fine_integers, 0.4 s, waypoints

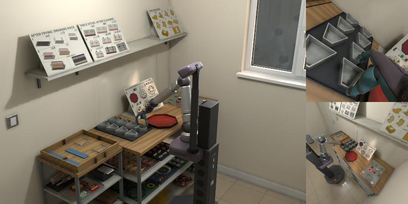R 527 -15 69, 0 0 -100, 100 1 0, 88, tips 15 -5 124, 24 98 125, 6 99 126, -10 40 66, -21 39 60. Base. Camera -1193 2254 1406, 54 -76 -37, -82 -58 0
52663,-1509,6947,-22099,-22261,-29,8795,1498,-452,12420,2389,9819,12538,598,9867,12552,-1002,4021,6611,-2138,3891,5996,0,0,0

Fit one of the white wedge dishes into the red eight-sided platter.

52369,-1555,3995,-22059,-22415,11,8766,1510,-426,12489,2397,9820,12559,644,9853,12551,-1013,4074,6569,-2106,3890,6017,11,1,0
